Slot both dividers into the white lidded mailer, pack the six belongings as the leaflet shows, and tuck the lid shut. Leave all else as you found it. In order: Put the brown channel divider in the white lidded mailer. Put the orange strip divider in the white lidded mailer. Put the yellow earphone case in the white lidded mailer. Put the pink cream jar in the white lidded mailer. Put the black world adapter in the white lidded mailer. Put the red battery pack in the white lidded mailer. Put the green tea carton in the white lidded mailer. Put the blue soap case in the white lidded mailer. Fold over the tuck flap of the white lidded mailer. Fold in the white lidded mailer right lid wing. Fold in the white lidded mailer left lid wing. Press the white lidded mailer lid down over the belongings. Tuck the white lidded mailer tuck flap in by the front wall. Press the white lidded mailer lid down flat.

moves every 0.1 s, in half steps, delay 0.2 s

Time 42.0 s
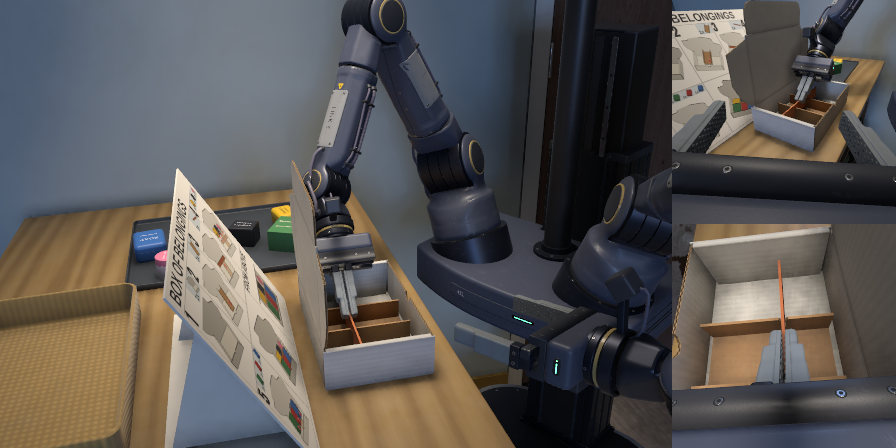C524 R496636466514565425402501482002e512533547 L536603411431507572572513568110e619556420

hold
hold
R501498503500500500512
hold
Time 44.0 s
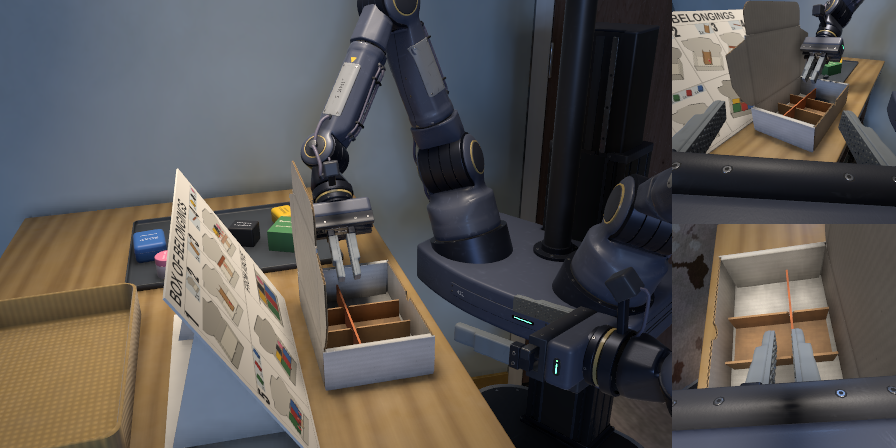C524 R497623478515563424401504484014e521527563 L536603411431507572572513568110e619556420

R471500616499522487537
R459504613501532487540
R448508608505544489532
R439512609508550492500
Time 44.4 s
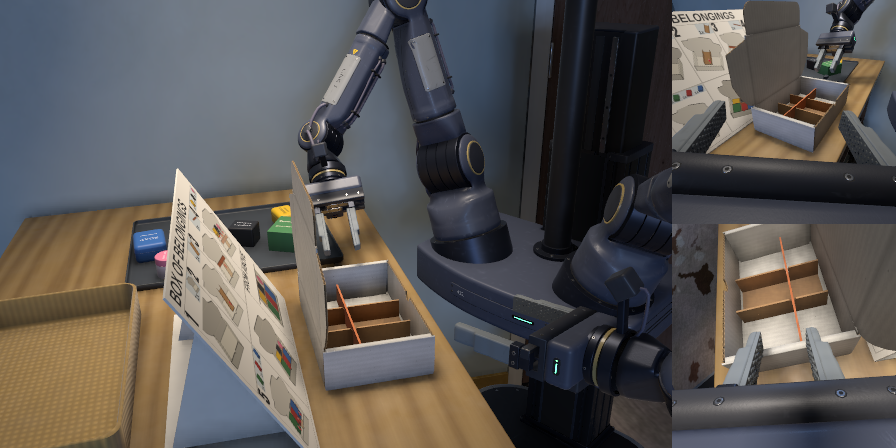C524 R493622502513561422401512494048e527527578 L536603411431507572572513568110e619556420

R436512608508552497500
R437512610509554499500
R442510614510554502500
R446508619510552506500e547506537
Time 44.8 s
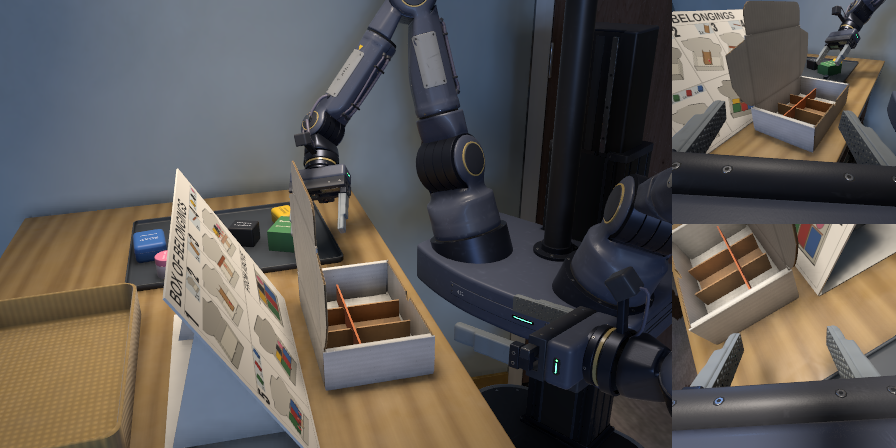C524 R481624523490563423405517526080e534527587 L536603411431507572572513568110e619556420

R455508620511550509500e549508533
R465510622509550510500e549508529
R471510627508550512500
R478510625508548512500
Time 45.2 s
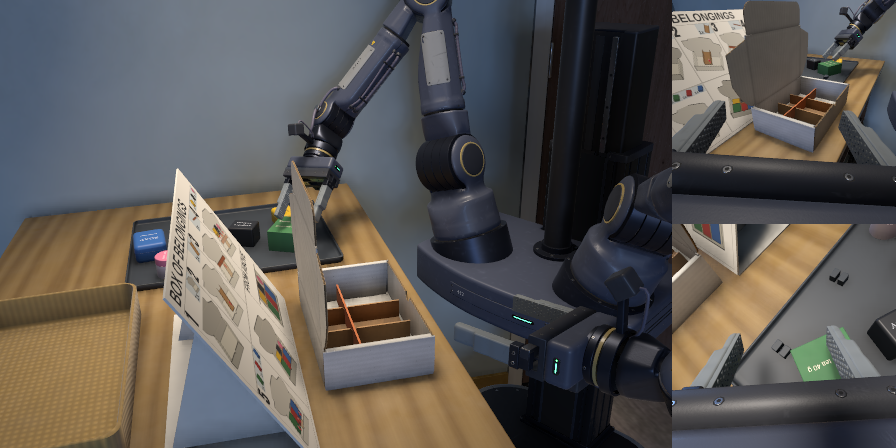C524 R471626544465567434418513556080e544528594 L536603411431507572572513568110e619556420

R485510613506542511500
R490510598505536509500
R494508571502528505500
R496506546503518503500
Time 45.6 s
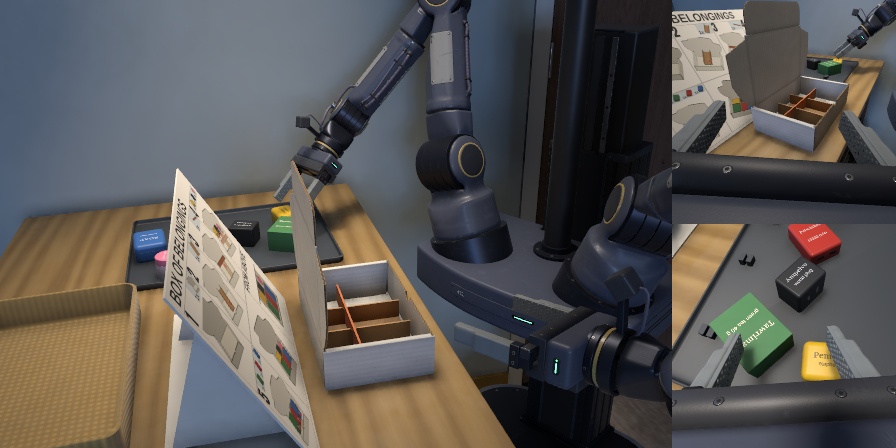C524 R465628572438566457445503583080e553530599 L536603411431507572572513568110e619557420

R499504523
R501500509
R502498501500502500500
hold
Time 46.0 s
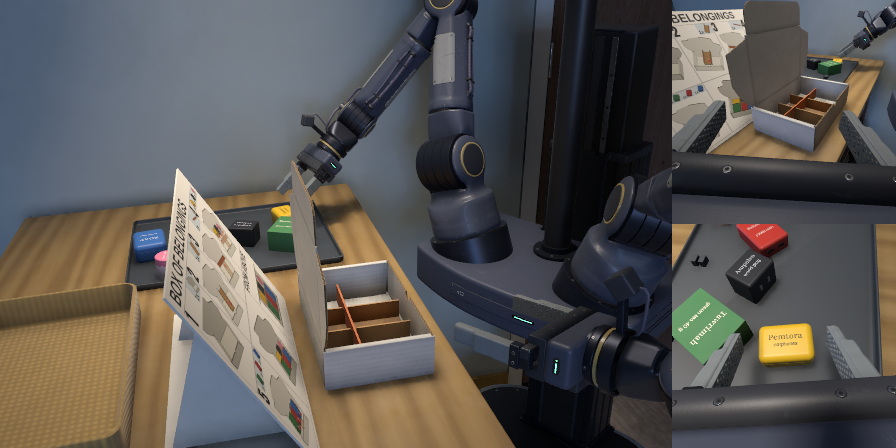C524 R464630583431564467457500590080e556533604 L536603411431507572572513568110e619557420

hold
R496506498
R493512497
R489520495
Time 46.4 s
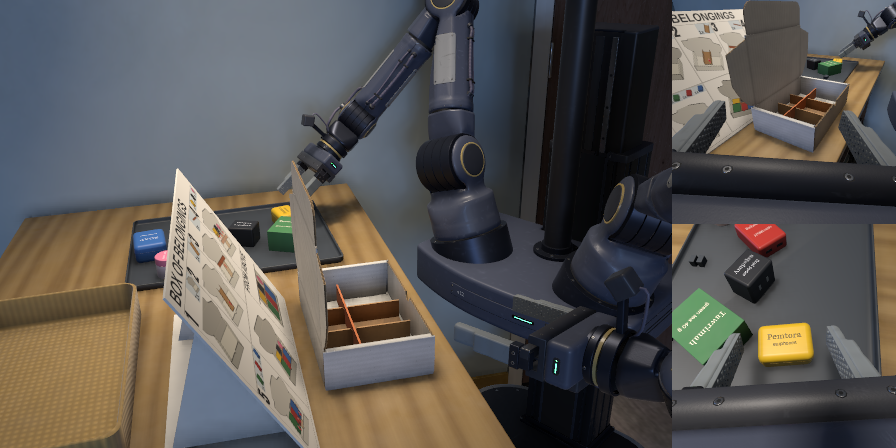C524 R464630583431564468458500591080e557533604 L536603411431507572572513568110e619557420

R489524495
R489522495
R493516497
hold
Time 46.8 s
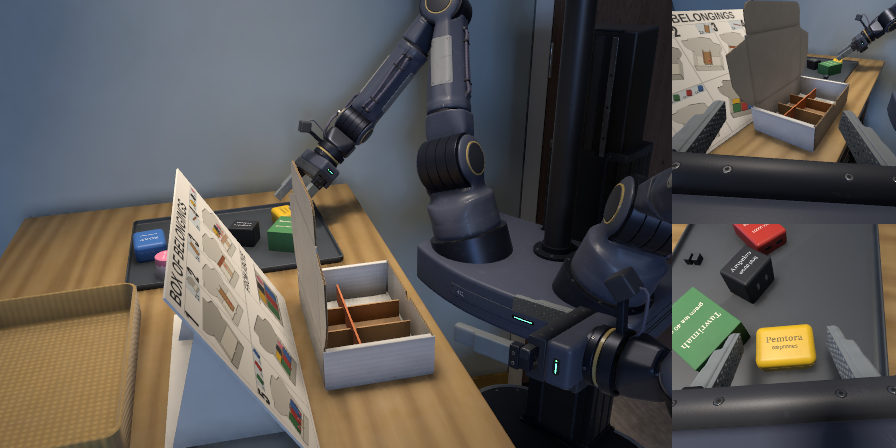C524 R462633582431564467458500591080e554538611 L536603411431507572572513568110e619557420

hold
hold
R502500501500500500476
hold
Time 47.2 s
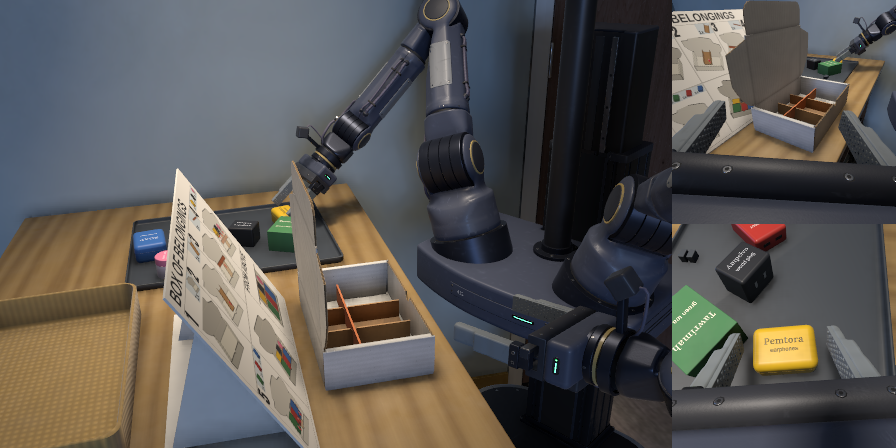C524 R461636581431564468458500591080e554542617 L536603411431507572572513568110e619557420

hold
hold
hold
hold
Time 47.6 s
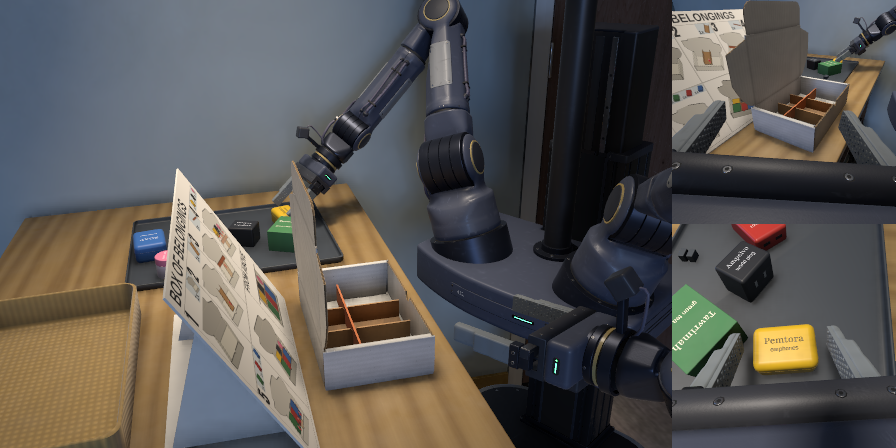C524 R461636581431564468458500591075e554542618 L536603411431507572572513568110e619557420

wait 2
R502498501500500500490
R499496502
R497488501
R494476500
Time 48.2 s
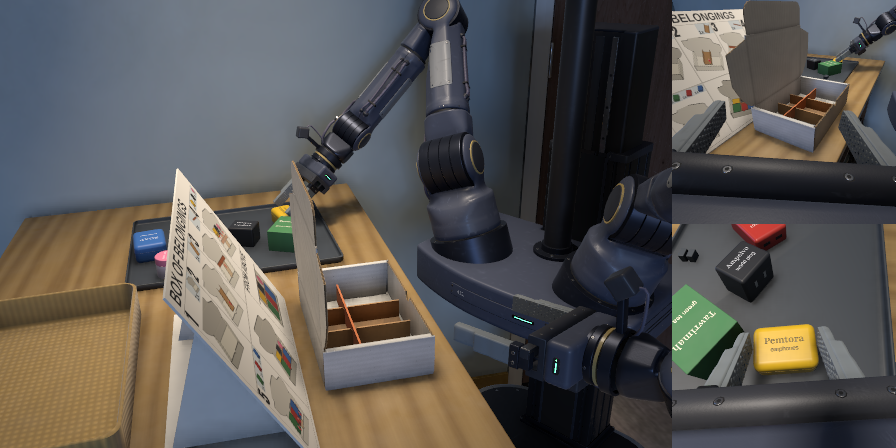C524 R461636581431564468458500591063e554542617 L536603411431507572572513568110e619557420

R483462493502504501500
R470448483504508502500
R457436469505514504500
R452432454508518506500
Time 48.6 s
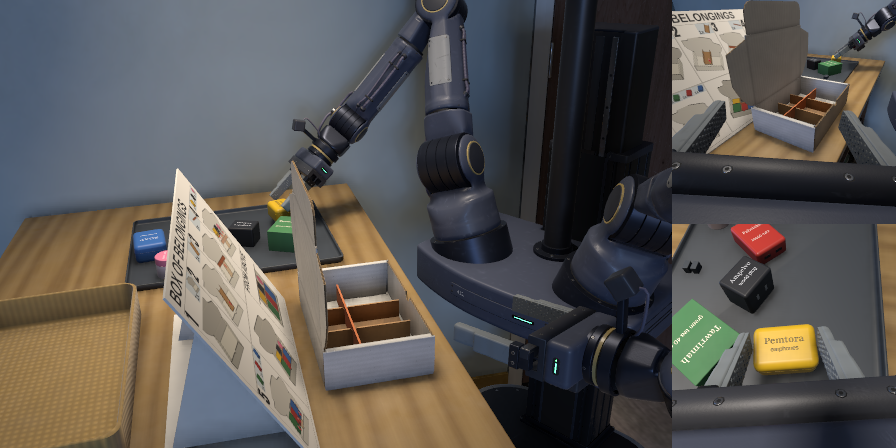C524 R459630580430565469459499591063e552535608 L536603411431507572572513568110e619557420

R461430438510524506500
R481432427513528505500
R507438421514528508500
R530446413515530506500
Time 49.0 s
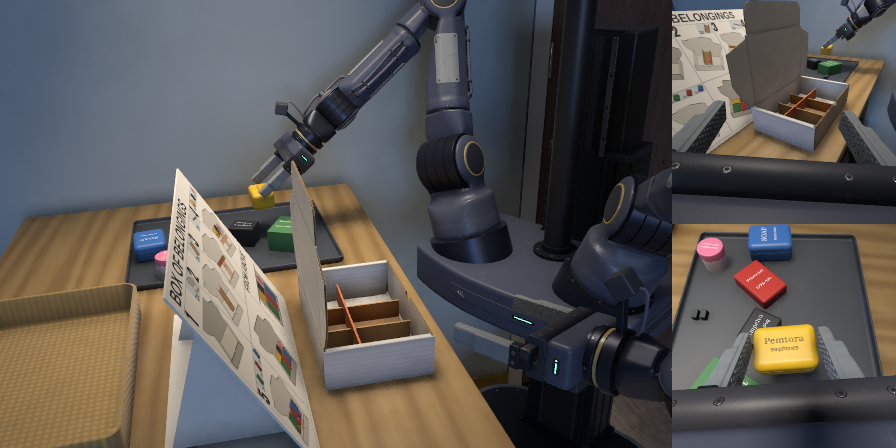C524 R450617569425564484473492596063e552533604 L536603411431507572572513568110e619557420

R545456413514528508500
R555466410513526505500
R561476411511522505500
R564482409509518504500
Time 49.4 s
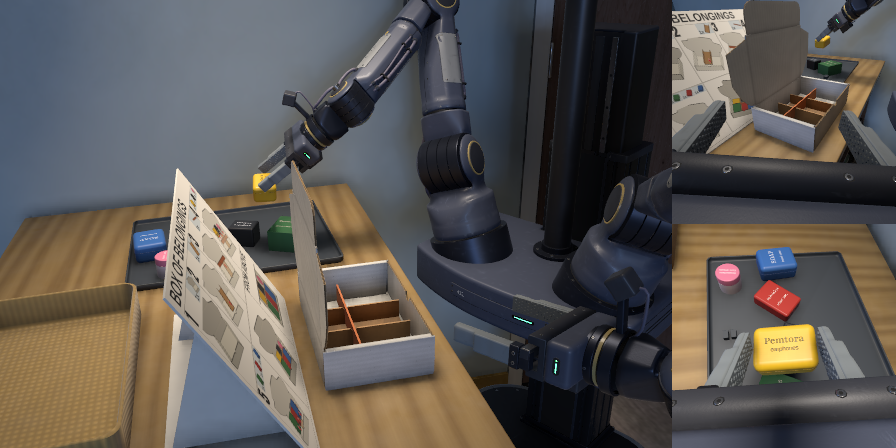C524 R456607551421561506493482598063e546532603 L536603411431507572572513568110e619557420

R564488408507514503500
R566494404504510500500
R565500401
R561502400500500500500
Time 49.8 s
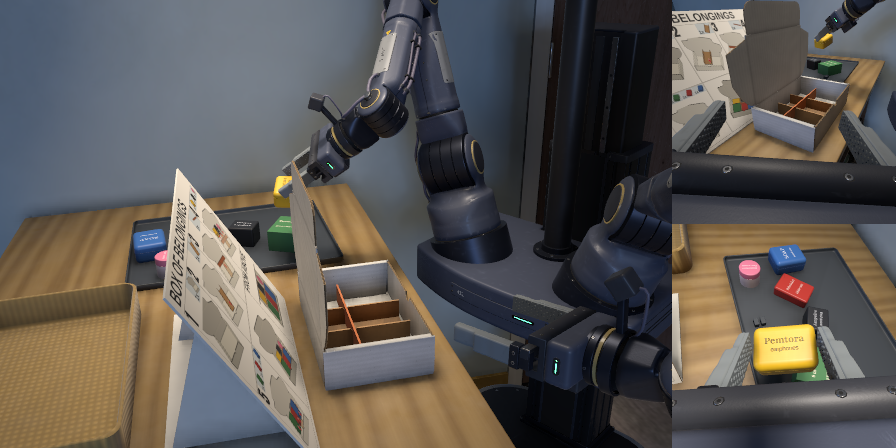C524 R470603532421558519506476597063e533528588 L536603411431507572572513568110e619556420

R557506398496496500500
R556510397492496499500
R550514395490494498500
R547518387488490497500
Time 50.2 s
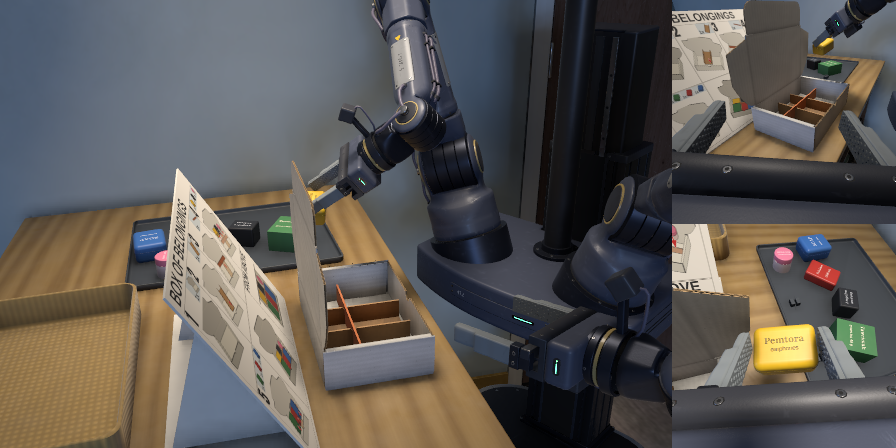C524 R482604511421559518506477597063e527526568 L536603411431507572572513568110e619556420

R540520389486486496500e505508415
R532522386486484496500e508512419
R522524384484484496500
R512526384484484496500
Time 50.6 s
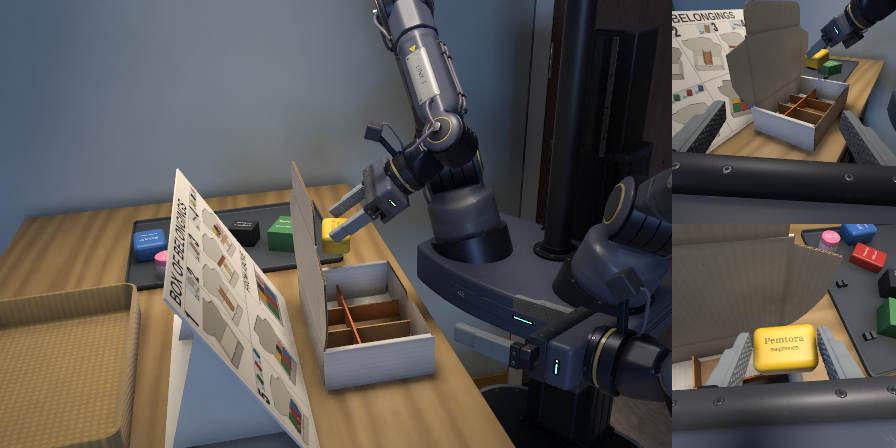C524 R492608488421561508499485599063e526527549 L536603411431507572572513568110e619556420

R500526385484484496500
R491526390486484496500
R485524407491488496500
R482522428493490497500
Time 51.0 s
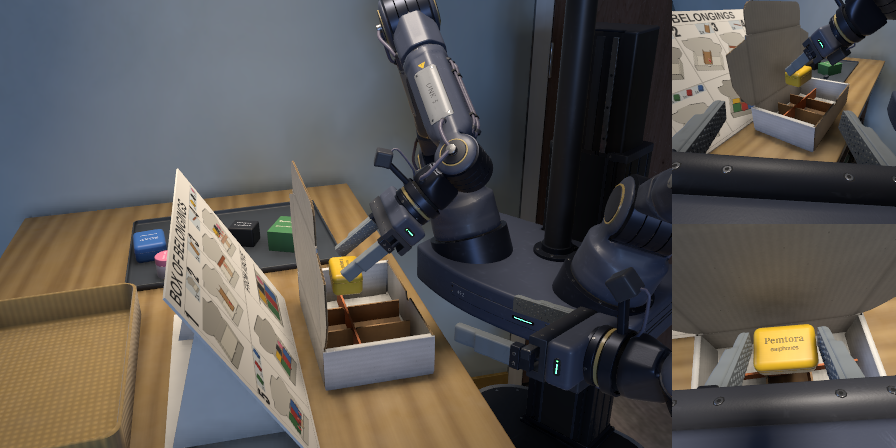C524 R494613464423564494488495599063e526531533 L536603411431507572572513568110e619556420

R485518457494492500500
R490512478
R495506491
hold
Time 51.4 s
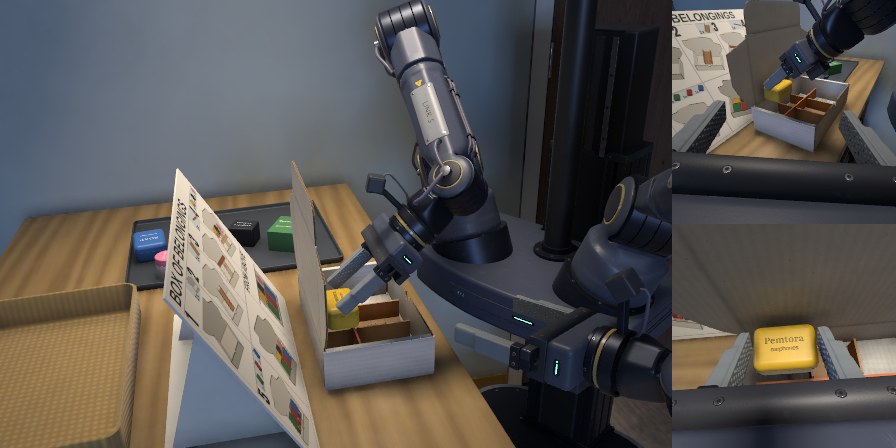C524 R491618450425564486482500598063e525536523 L536603411431507572572513568110e619556420

hold
hold
R500504504
R500514504
R500528504
